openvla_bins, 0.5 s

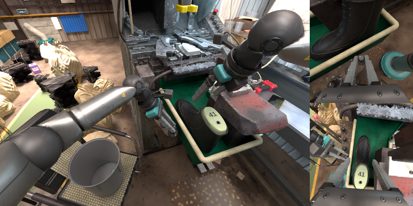R 166 -25 433, -14 40 91, 94 -22 25, 70. L 69 94 528, 59 64 50, -12 68 -73, 20. Camera 1345, 0 -74 -68

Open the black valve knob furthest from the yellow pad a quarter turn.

128 128 128 128 128 128 222 128 128 128 127 174 170 1
